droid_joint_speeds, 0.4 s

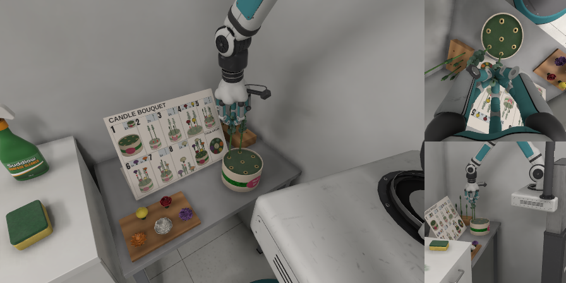R joints -12 26 116 -14 35 -56, 545 68 260, 9 -13 -99, 18 98 -11, 12, tips 0 -15 146, 13 -4 146, 8 10 146, -8 12 146, -14 -6 147. Torso joints 797. Camera 20 334 628, 73 -27 -62, -33 -94 2

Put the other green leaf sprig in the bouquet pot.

[0.00, 0.05, 0.00, -0.02, -0.05, 0.02, 1.00, 0.000, 0.004, -0.002, 0.000, 0.000, 0.000, -0.002, -0.002, -0.002, 0.000, -0.003, 0.000, 0.003, 0.000, -0.003, 0.000]
